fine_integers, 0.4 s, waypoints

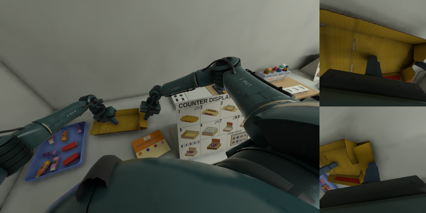R 504 -119 30, 9 33 -94, -27 -90 -34, 0. L 559 62 15, -7 -33 -94, -27 -90 33, 0. Base. Head -24 47. Camera 99 -34 570, 62 -28 -73, -41 -91 0
50425,-11913,2973,-27631,4106,-580,0,55932,6235,1456,27732,-3959,-397,0,0,0,0,-4204,8223

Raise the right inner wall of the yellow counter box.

51346,-9321,3893,-27046,4009,-601,0,55827,6289,357,27751,-3948,-446,0,-6,-11,2,-4179,8211
